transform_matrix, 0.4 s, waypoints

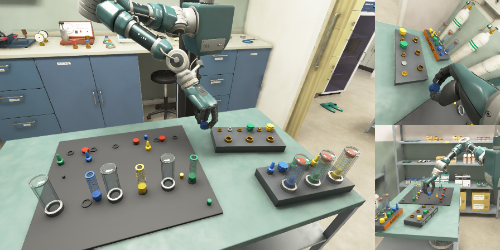R 472 -233 117, 4 1 -100, 89 45 4, 22, tips 15 27 124, 24 64 125, 6 63 126, -10 43 56, -22 42 51. Base. Camera 952 -562 501, -72 39 -57, 45 89 4
matrix: -0.452 0.891 0.037 0.472 0.892 0.452 0.007 -0.233 -0.011 0.036 -0.999 0.117; gripper: 0.022; thumb: 0.015 0.027 0.124; index: 0.024 0.064 0.125; middle: 0.006 0.063 0.126; ring: -0.010 0.043 0.056; little: -0.022 0.042 0.051
base: 0.000 0.000 0.000

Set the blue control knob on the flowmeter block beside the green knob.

matrix: -0.608 0.793 0.027 0.467 0.794 0.608 0.018 -0.134 -0.002 0.032 -0.999 0.112; gripper: 0.007; thumb: 0.016 0.045 0.119; index: 0.023 0.056 0.123; middle: 0.006 0.054 0.122; ring: -0.011 0.042 0.056; little: -0.021 0.041 0.051
